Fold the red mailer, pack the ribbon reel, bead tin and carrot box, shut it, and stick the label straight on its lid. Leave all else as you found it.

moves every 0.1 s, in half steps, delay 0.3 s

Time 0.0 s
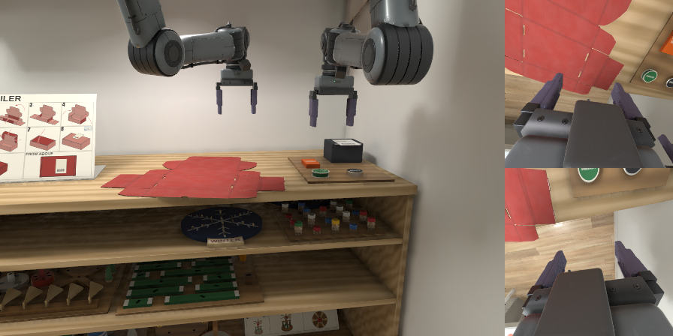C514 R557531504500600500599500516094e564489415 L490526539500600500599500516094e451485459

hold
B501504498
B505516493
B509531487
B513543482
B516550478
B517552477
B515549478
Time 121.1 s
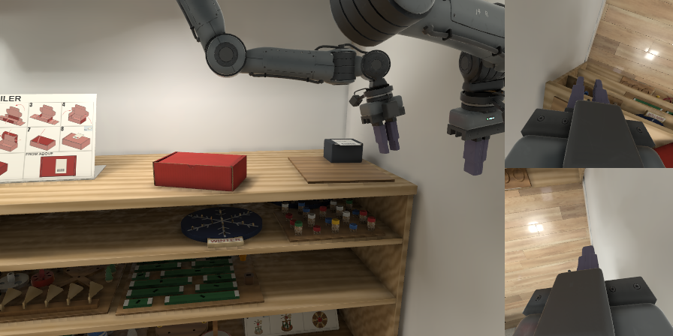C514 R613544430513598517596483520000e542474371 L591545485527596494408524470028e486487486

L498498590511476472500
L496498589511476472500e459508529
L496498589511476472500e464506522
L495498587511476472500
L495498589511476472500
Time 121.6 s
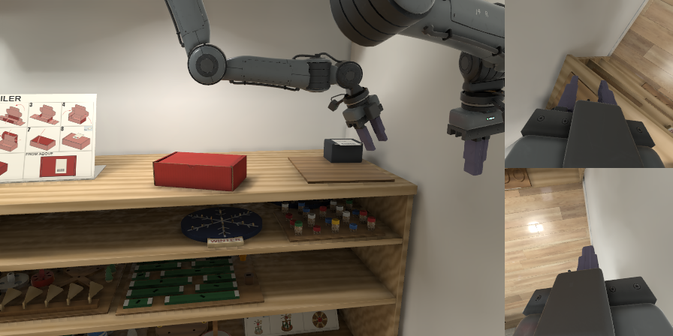C514 R613544430513598517596483520000e542474371 L590545509549586511426549454040e473491497

L496498591509476471500
L495498589509476473500
L492498590511476474500
L493496588511476472500
L493496588511476472500
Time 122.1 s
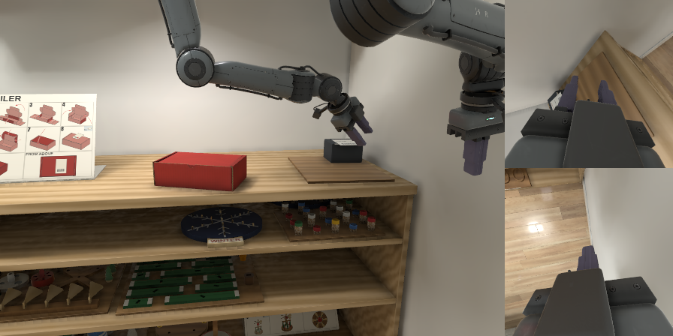C514 R613544430513598517596483520000e542474371 L589544534565569532453570446040e465492502

L493496588511476474500
L491502585511478474500
L494510578508480475500
L494532557506484483500
L497550535504490489500
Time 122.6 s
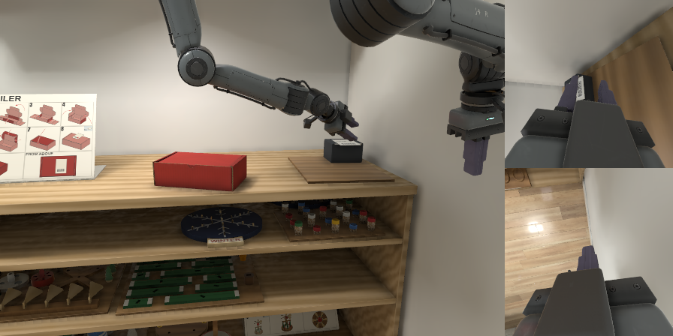C514 R613544430513598517596483520000e542474371 L587543558570547553485583446040e466491505

L498550514
L499538504
L498522499
L501508498
hold
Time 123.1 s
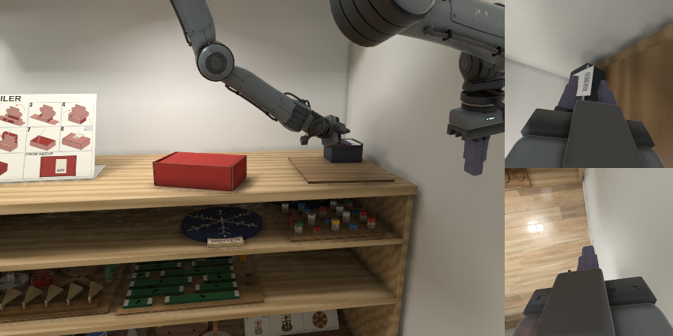C514 R613544430514598517596483520000e542474371 L586552572569533564504586450040e478488506

hold
L511502518
L522504536
L523498545500498500500
L515500538
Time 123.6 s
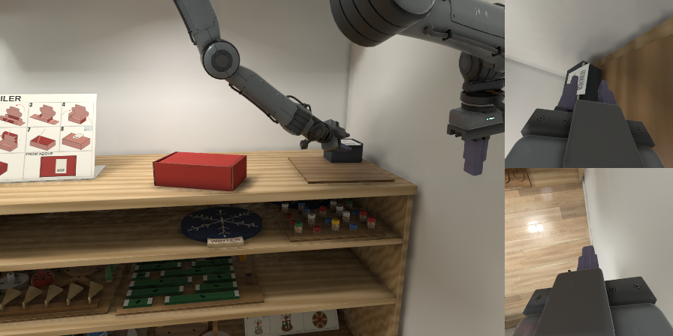C514 R613544430513598517596483520000e542474371 L586555572569534564504586450040e481487506

L506502521
hold
hold
L500502500500500500460
hold
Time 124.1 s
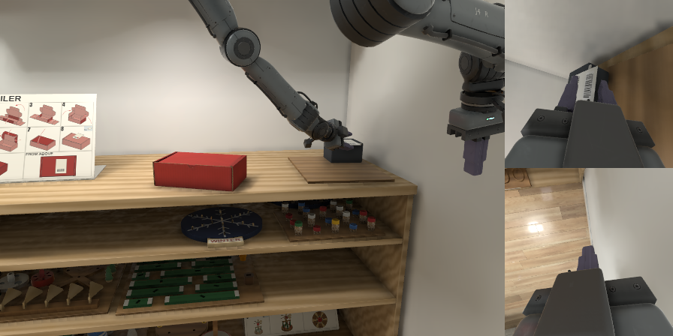C514 R613544430514598517596483520000e542474371 L590555581569533564505586450040e494478511

hold
hold
hold
hold
hold
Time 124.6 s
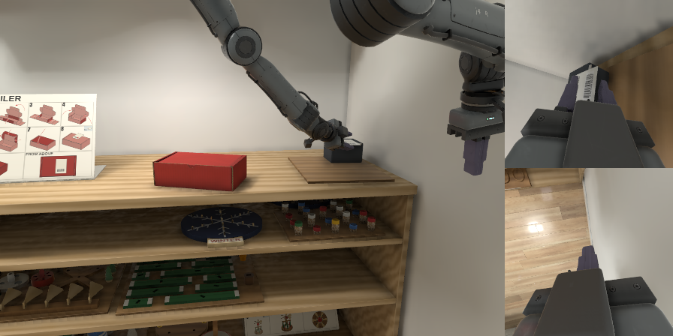C514 R613544430513598517596483520000e542474371 L590555581569534564505586450035e495478511

L498504508499500502500
hold
hold
hold
L493500508
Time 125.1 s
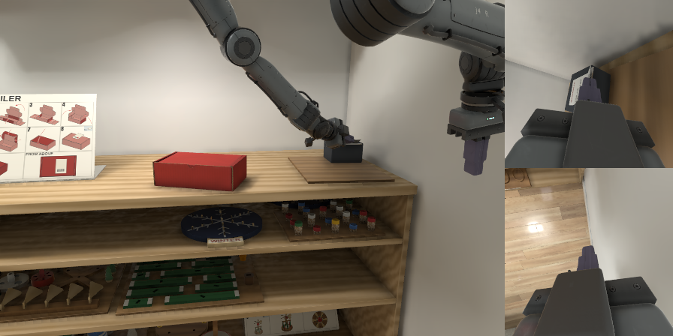C514 R613544430513598517596483520000e542474371 L591554581569532565505587451000e494478511

L493486517
L493462527
L496440532
L498426527
L498422520
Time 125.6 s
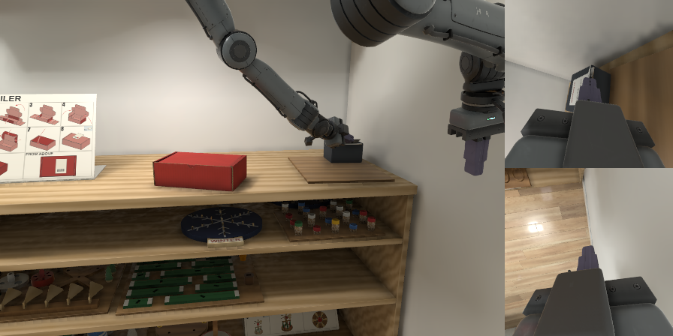C514 R613545430513598517596483520000e542475371 L590553582569533564505587450000e490481511

L500424513e462510507
L501434504
L501462498
hold
hold
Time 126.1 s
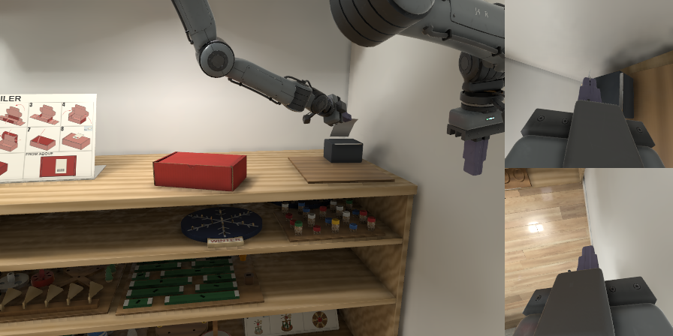C514 R613544430513598517596483520000e542474371 L589533589569534564504587450000e476485516

hold
R487500513502498501500 L491500482500504500500
R472500527504494501500 L480502464497512501500
R447500548506490500500 L463506440494520504500
R430500568510486501500 L452504419492526506500
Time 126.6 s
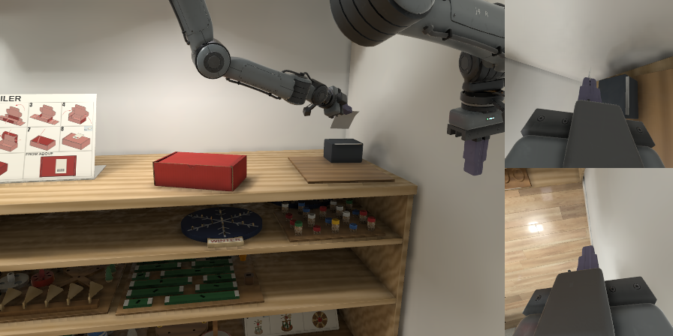C514 R613544430513598517596483520000e542474371 L590528589569534564504587450000e474486516

R419500577512484502500 L446504407492530506500
R420498579512484502500 L447504405492530506500
R417498580512484502500 L445504402492532506500
R418498579512484502500 L445504402492532504500
R415498580512484502500 L445504402491532503500
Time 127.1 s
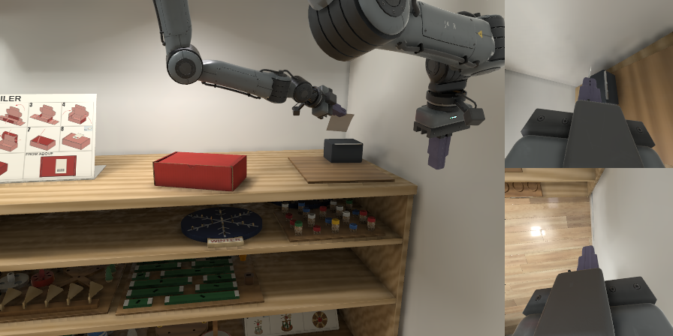C514 R598544444511596526594482529000e535480374 L579529571578540548491584446000e453489515

R418498579512484502500 L445504402491532503500
R420498577512484502500 L445504402492534504500e433480506
R427498571512486502500 L446506401492534504500
R445496554508490501500 L445504402491532501500
R464498535506492502500 L443504402491532501500
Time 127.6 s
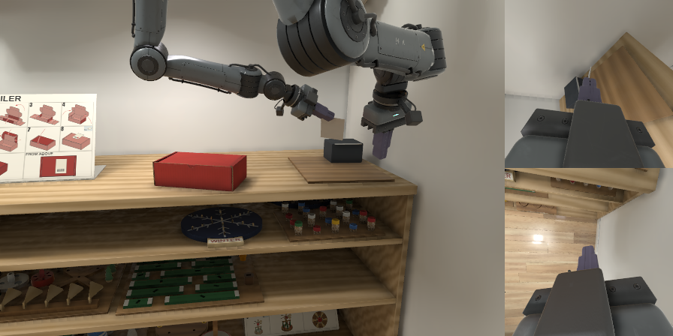C514 R575543466504593537589479541000e525484379 L564530544586546520471579445000e429486516

R482500515 L444502400491534501500
L446498401491534501500
L445496402491532501500
L447496409492530499500
L459496430494524500500
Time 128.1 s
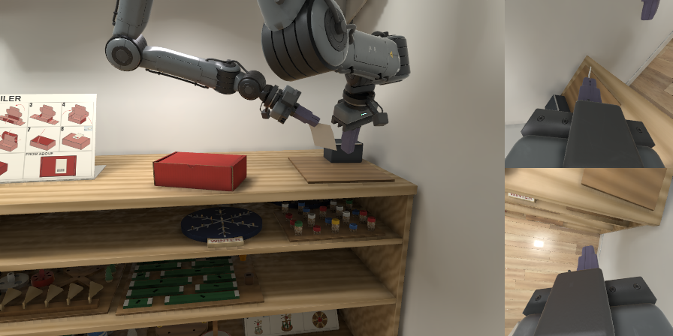C514 R562543479499590544585478547000e521486383 L548531517587549490453574452000e414479518

L475496454496516501500
R502500501 L488498477498508499500
L496500492
hold
hold
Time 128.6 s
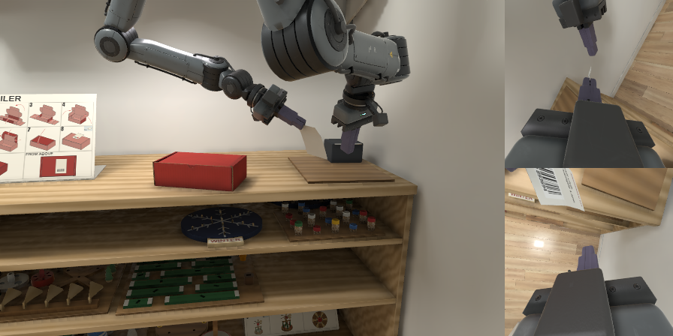C514 R562543479499590544585478547000e521486383 L536529496581548466442571460000e408474521

hold
hold
hold
R497500501
hold
hold
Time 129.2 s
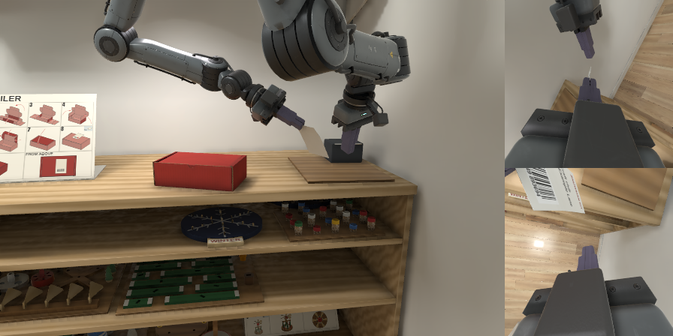C514 R562543479499590544585478547000e521486383 L536529495581547466442571460000e407474521

hold
B500500503
B500500511
B500500522
R500500500 B500500534
B500500545
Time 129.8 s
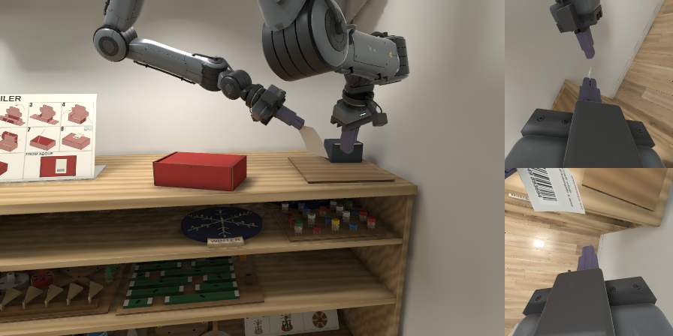C514 R561543480499590544585478548000e521486383 L536529495581547466442571460000e407474521

B500500554
B500500562
B500500568
B500500573
B500500576
